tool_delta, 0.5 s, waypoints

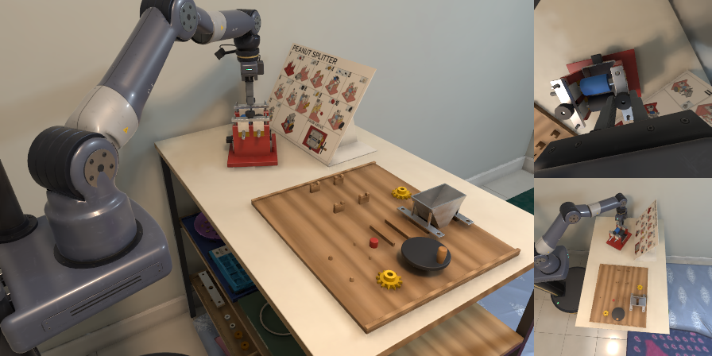R -67 419 1191, -1 100 0, -10 0 100, 26. Base. Camera 1423, -2 51 86, 100 3 0

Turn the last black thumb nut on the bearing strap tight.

R500501500499500608474 B500500500
